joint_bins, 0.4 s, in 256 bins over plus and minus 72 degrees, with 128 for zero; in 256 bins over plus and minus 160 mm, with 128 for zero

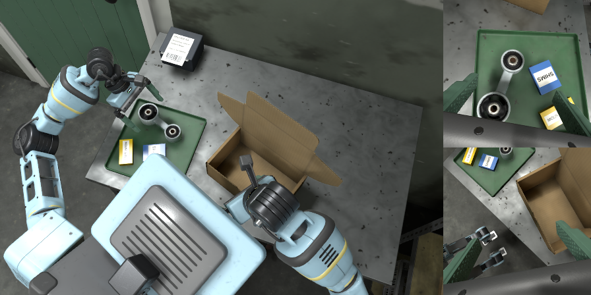R joints 145 31 -62 103 -66 94 13, 435 -56 276, 15 43 -89, 94 -33 0, 110. L joints 105 60 -41 92 -72 103 -50, 528 333 117, 5 -54 -84, -100 -7 -2, 110. Torso joints 288. Base. Camera 209 -174 1161, 31 23 -92, 57 -82 -1

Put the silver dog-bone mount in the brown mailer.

128 128 128 128 128 128 128 255 143 125 107 120 127 131 117 255 129 128 128 128
